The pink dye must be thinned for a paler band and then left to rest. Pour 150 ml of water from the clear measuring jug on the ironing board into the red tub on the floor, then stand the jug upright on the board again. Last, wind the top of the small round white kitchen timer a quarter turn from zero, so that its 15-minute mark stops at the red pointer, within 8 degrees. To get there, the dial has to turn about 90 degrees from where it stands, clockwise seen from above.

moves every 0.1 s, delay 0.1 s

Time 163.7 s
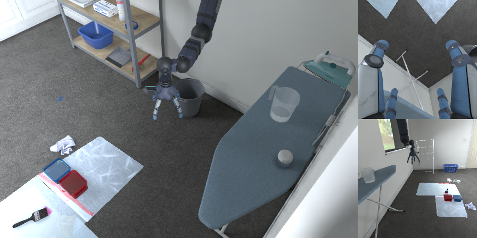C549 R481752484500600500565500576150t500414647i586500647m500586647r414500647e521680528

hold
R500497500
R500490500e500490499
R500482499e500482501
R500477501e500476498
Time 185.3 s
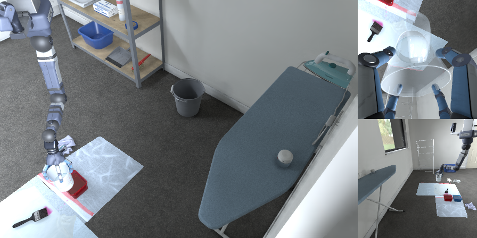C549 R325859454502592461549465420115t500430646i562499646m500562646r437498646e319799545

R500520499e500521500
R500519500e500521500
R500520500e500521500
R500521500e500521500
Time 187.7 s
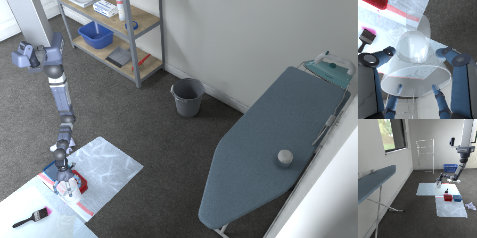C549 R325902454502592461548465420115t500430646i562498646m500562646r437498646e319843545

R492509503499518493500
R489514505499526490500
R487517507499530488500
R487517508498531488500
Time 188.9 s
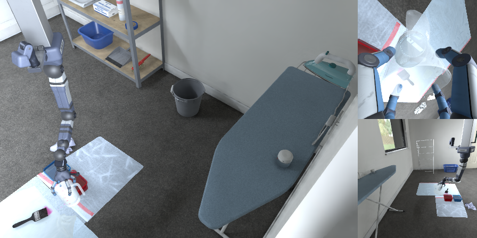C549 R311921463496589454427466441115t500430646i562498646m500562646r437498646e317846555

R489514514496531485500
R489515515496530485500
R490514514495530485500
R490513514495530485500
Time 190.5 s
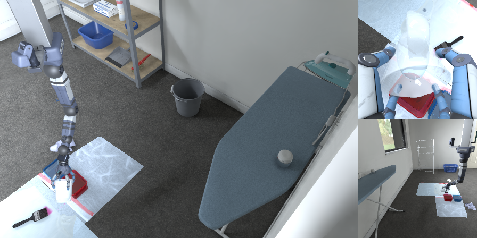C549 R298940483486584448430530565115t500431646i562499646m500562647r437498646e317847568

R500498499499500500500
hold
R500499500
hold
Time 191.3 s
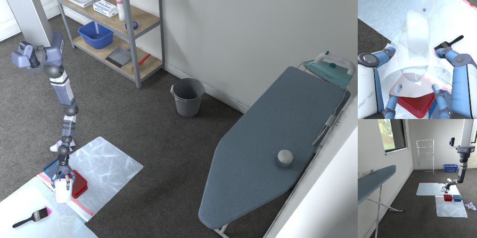C549 R298940483486584447431530566115t500431646i562499646m500562647r437498646e317847568

hold
hold
hold
Rt501545494i444490482m495452489r554500486
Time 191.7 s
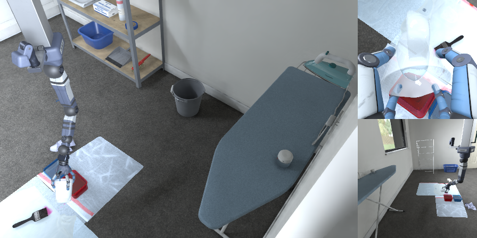C549 R298940483486584447431530566115t500431646i562499646m500562647r437498646e317847568

hold
hold
R500500501497501500500
R500501502496501500500
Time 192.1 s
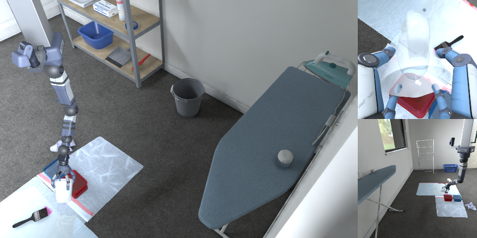C549 R298940483486584447431530566115t500431646i562498646m500562647r437498646e317847568

R501502504496500500500
R501501503495500500500
R501501502495500500500
R501502503495500500500
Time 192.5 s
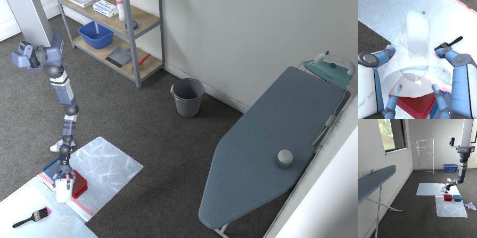C549 R298941484486581443431533564115t500431646i562498646m500562647r437498646e318847570

R500502503495500500500
R500502503496500500500
R500502502496500500500
R500501501495500500500
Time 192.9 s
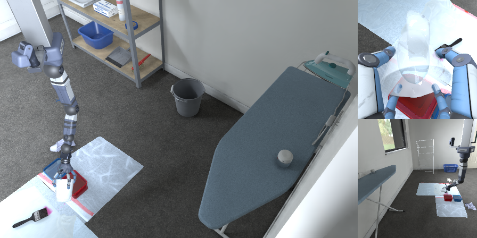C549 R298942485486578438431537562115t500431646i562498646m500562647r437498646e318847570

R500501501495500500500
R500502502496500500500
R500502502495500500500
R500502502495500500500
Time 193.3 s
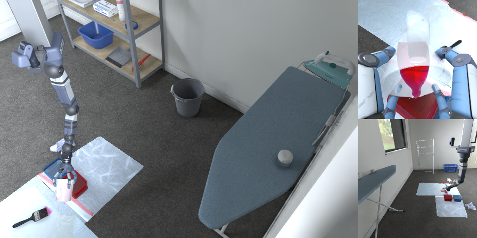C549 R298943486486574434431540560115t500431646i562498646m500562647r437498646e318847570

R500502502496500500500
R500502501496500500500
R500502501495499500500
R500502501495499500500
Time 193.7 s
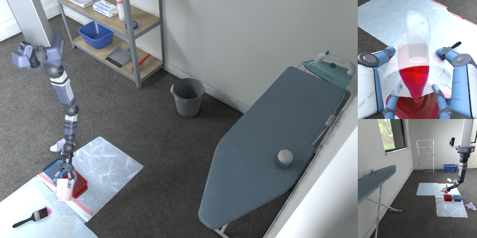C549 R298944486486570430431544558115t500431646i562498646m500562647r437498646e318847569

R500502502496500500500
R501502502496500500500t501544494i444489482m495453489
R500502502496500500500
R500501501497500500500
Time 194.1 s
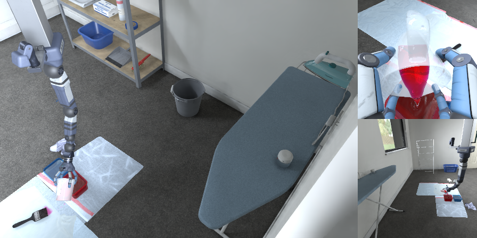C549 R298946487486565426431547555115t500431646i562498646m500562647r437498646e317847566

R500500501497500500500
R500500501
hold
R500500500499500500500
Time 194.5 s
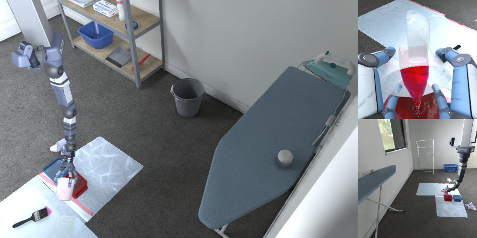C549 R298946488486563423431549553115t500431646i562498646m500562647r437498646e315846563

hold
R500500500
R501500500499500499500
hold
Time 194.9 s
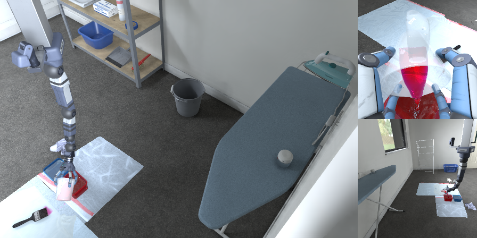C549 R298946488486562423431549553115t500431646i562498646m500562647r437498646e315846562

R500499500499500500500
R500499500
hold
hold
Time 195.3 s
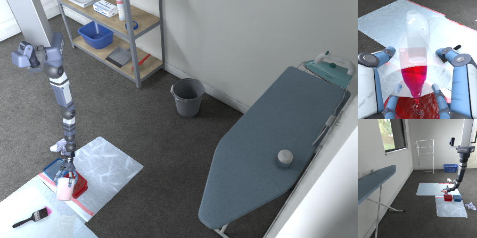C549 R298947488486562423431550552115t500431646i562498646m500561647r437498646e314846562

hold
hold
hold
hold
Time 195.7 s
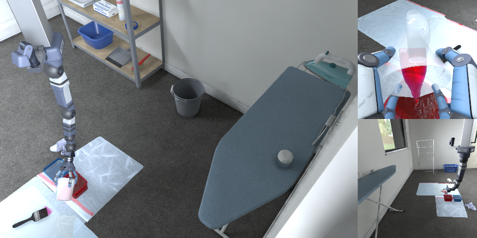C549 R298946488486562423431550552115t500431646i562498646m500561647r437498646e315846562

hold
R500499499500500500500t501545494m494454489
R500496497504500500500
R501492495509500500500
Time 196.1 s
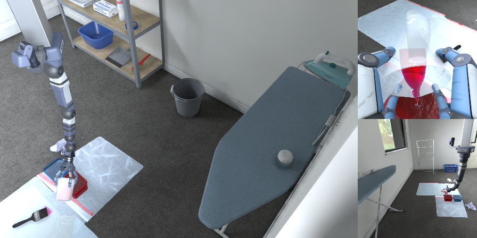C549 R298946488486562423431550553115t500431646i562498646m500562647r437498646e315846562

R501488494513500500500
R500486492514500500500
R499486491513501500500
R499490493511500500500
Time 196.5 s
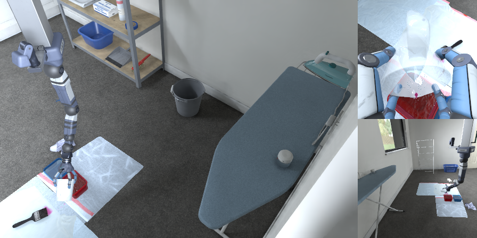C549 R298942485486577438431537562115t500431646i562498646m500562647r437498646e318847570

R500493496507500500500
R500496498504500500500
R500498499502500500500
R500498499
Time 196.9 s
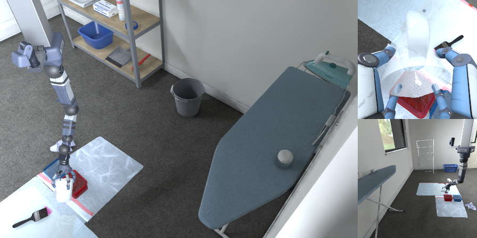C549 R298940484486584447431531566115t500431646i562498646m500562647r437498646e318847569

hold
hold
hold
hold
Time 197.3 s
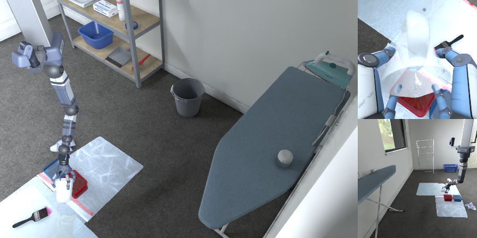C549 R298940484486584447431530566115t500431646i562498646m500562647r437498646e318847569

hold
hold
Rt501545494i444488481m495455490r554500486
hold
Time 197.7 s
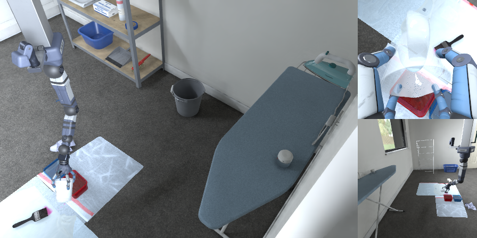C549 R298940484486584447431530566115t500431646i562498646m500562647r437498646e318847569

hold
Rt501545495i445488483
hold
hold
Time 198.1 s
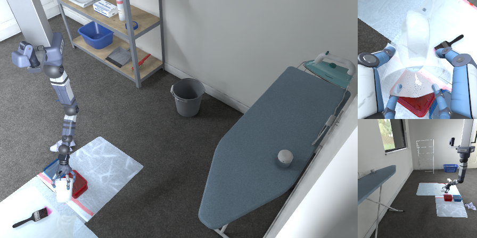C549 R298940484486584447431530566115t500431646i562498646m500562647r437498646e318847569

Rt501545494i444488482
hold
hold
hold
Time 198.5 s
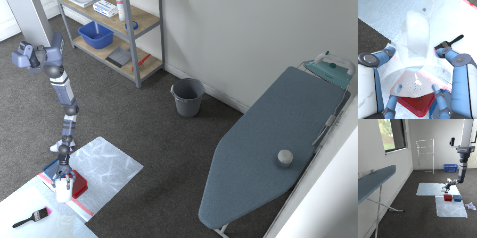C549 R298940484486584447431530566115t500430646i562498646m500561647r437498646e318847569

hold
R500498496500498501500
R501496491501494503500
R502494483502488506500
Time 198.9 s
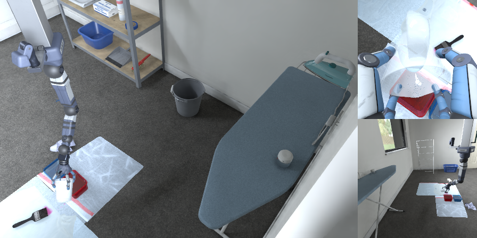C549 R298939483486584447430529565115t500430646i562498646m500562647r437498646e318847569

R503491477502483509500
R504488469503477512500
R505485464505472514500
R506482460505470515500
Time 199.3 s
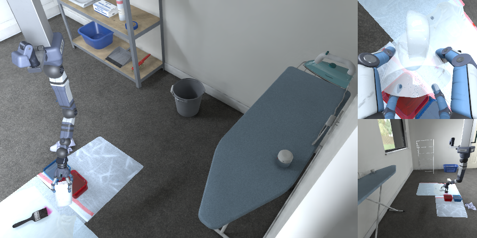C549 R300936474489585448413516546115t500430646i562498646m500561647r437498646e316846561

R507479460504469516500
R509478462504469516500
R510477463504469515500
R511475463504468515500
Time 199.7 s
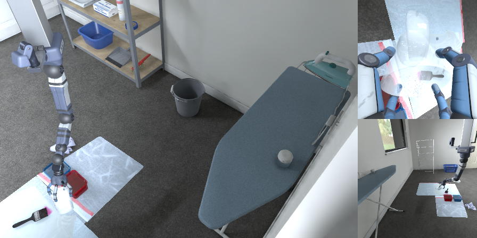C549 R303928457492586450400491501115t500430646i562498646m500561647r437498646e315844547

R512473464503468515500
R513472466503468514500
R513471467503468514500
R513469468503468514500
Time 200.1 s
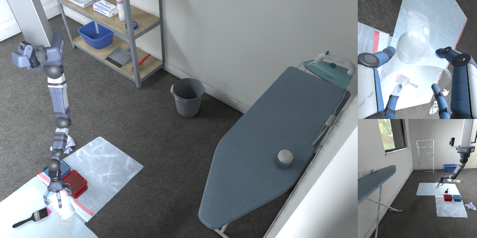C549 R308917441495588453416471454115t500430646i562498646m500561647r437498646e315839534

R515467469503468514500
R516466471502468514500
R516466472502468514500
R517464474502467514500t501545494i445487482
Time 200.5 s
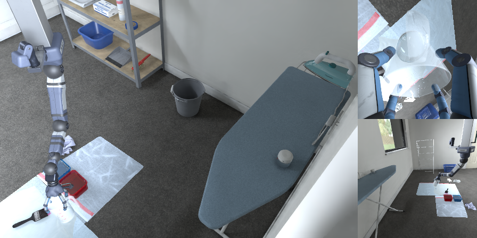C549 R314903428498589455456459420115t500430646i562498646m500561647r437498646e317833521

R517463476502467513500
R517462478502468513500
R518462480501468513500
R517466483501472511500
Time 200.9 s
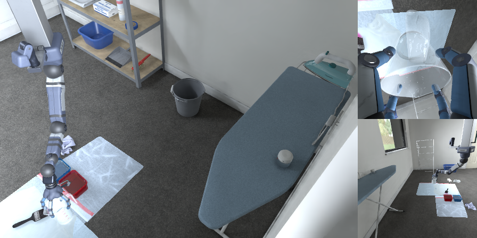C549 R322887417501591458509458409115t500430646i562498646m500561647r437498646e319824510

R513472487501477509500
R508479491501484506500
R505487495501491504500
R502494498500496502500
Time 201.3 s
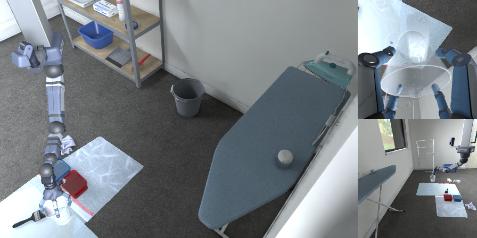C549 R328875411503592460545463419115t500430646i562498646m500561647r437498646e322816503

R501498500500499500500
hold
hold
hold
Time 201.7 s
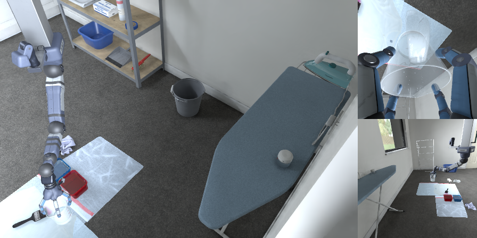C549 R328874411503592461549465420115t500430646i562498646m500561647r437498646e322816502

hold
R500499499
hold
hold
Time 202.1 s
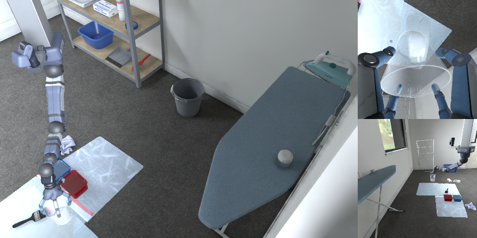C549 R328874411503592461549465420115t500430646i562498646m500561647r437498646e322815502

Rt501545494i445487483m494456490r553499486
hold
hold
R500498499
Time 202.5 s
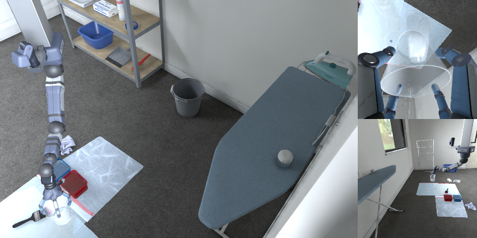C549 R328874411503592461549465420115t500430646i562498646m500561646r437498646e322815502

R500495499e501495500
R500490499e501490500
R500486500e501486500
R500483500e500483500
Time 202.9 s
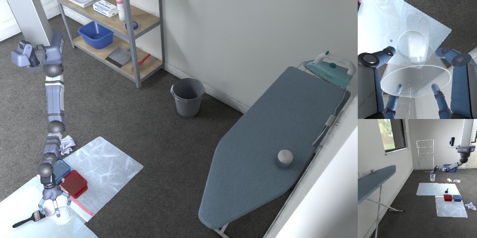C549 R328872411503592461549465420115t500430646i562498646m500561646r437498646e322813502

R500479500e500481500
R500475500e501480500
R500473499e501479500
R500476500e501479500
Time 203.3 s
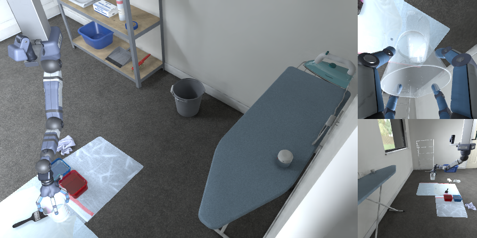C549 R328861411503592461549465420115t500430646i562498646m500561646r437498646e322803502

R500477500e500479500
R500478500e500479500
R500480499e501479500
R500480499e501480500
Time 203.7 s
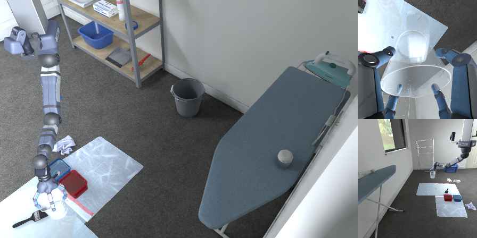C549 R328851411503592461549465420115t500430646i562498646m500561646r437498646e322794502

R500480500e501481500
R500480500e500481500
R500481500e500480500
R500479500e500480500
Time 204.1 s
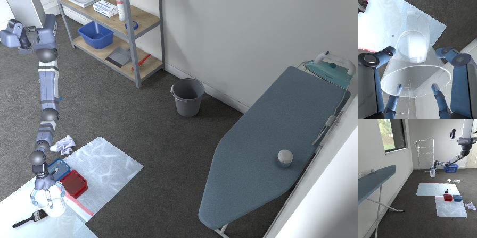C549 R328844411503592461549465420115t500430646i562498646m500561646r437498646e322787502

R500479500e501480500
R500478500e501480500
R500479500e501480500
R500480499e500480500
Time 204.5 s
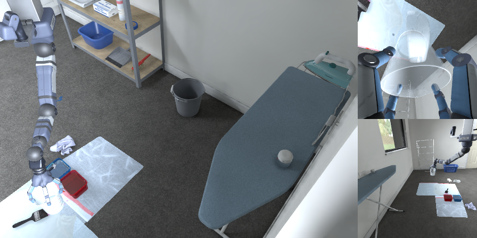C549 R328834411503592461549465420115t500430646i562498646m500561646r437498646e322776502

R500480499e500480500
R500480500e500480500
R500478500e501479500
R500478500t501546495m495457491r553499487e501479500
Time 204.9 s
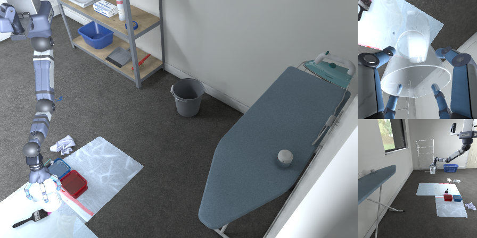C549 R328826411503592461549465420115t500430646i562498646m500561646r437498646e322770502

R500478499e501479500
R500479500e500480500
R500479500e500480500
R500480500e500480500
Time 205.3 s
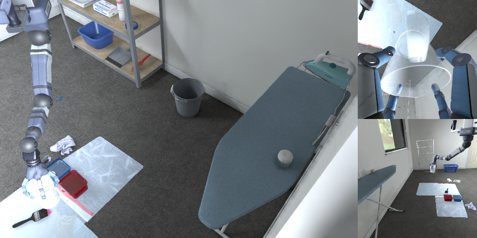C549 R328817411503592461549465420115t500430646i562498646m500561646r437498646e322761502

R500479499e501480500
R500480500e501480500
R500484500e500479500
R500489500e500483500
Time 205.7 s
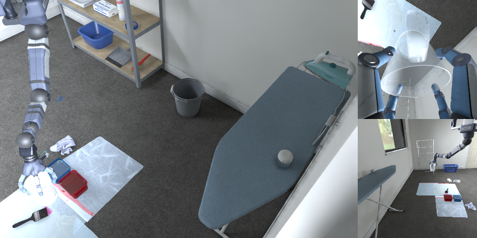C549 R328809411503592461549465420115t500430646i562498646m500561646r437498646e322752502

R500492500e500491500
hold
hold
hold
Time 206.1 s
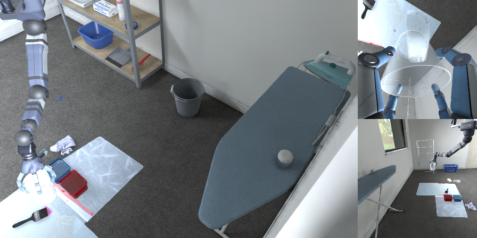C549 R328806411503592461549465420115t500430646i562498646m500561646r437498646e322747502

R500498499
hold
hold
R500496500
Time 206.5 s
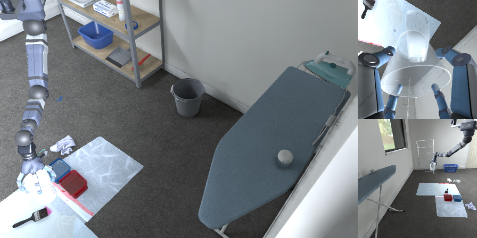C549 R328806411503592461549465420115t500430646i562498646m500561646r437498646e322747502

R500492500e501493500
R500487499e501486500
R500482499e500482500
R500480500e500481500
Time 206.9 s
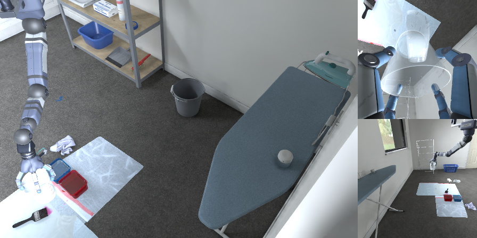C549 R328802411503592461549465420115t500430646i562498646m500561646r437498646e322744502

R500476500e500480500
R500474500e501480500
R500475499e501479500
R500478500e500479500
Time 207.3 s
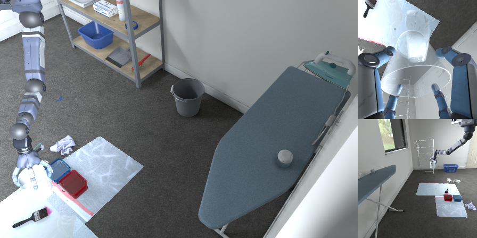C549 R328792411503592461549464420115t500430646i562498646m500561646r437498646e322736502

R500479500e500479500
R500478500e500479500
R500479500e500479500
R500478500e500479500
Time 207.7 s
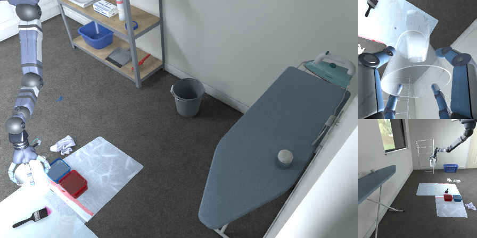C549 R328783411503592461549465420115t500430646i562498646m500561646r437498646e322726502

R500477500e500479500
R500478500e501479500
R500479499e501479500
R500479500e500480500
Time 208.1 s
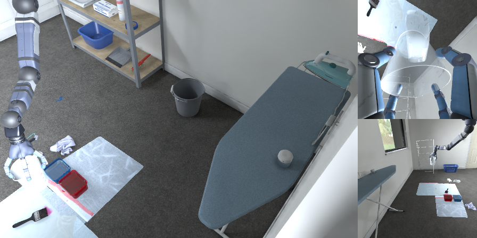C549 R328774411503592461549465420115t500430646i562498646m500561646r437498646e322717502

R500478500e500480500
R500479500e500479500
R500479499e500479500
R500479499e500480500
